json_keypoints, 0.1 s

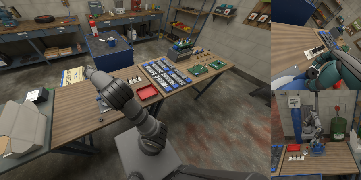R 527 82 135, 1 1 -100, 33 -94 -1, 38, tips 13 14 104, 20 64 105, 5 65 105. Base. Camera 8 126 659, 56 -28 -78, -45 -89 0
{"arm": {"points": [526.7, 80.7, 254.7, 517.8, 109.3, 134.9, 536.9, 54.3, 134.5], "thumb": [13.1, 13.8, 104.1], "index": [19.9, 64.4, 105.2], "middle": [5.4, 65.0, 105.1]}, "base": [0.0, 0.0, 0.000]}

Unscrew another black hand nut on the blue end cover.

{"arm": {"points": [525.8, 82.7, 253.4, 532.5, 105.9, 133.4, 520.0, 58.8, 133.5], "thumb": [13.1, 18.8, 104.1], "index": [19.9, 59.4, 105.2], "middle": [5.4, 60.0, 105.1]}, "base": [-0.1, -0.1, 0.000]}
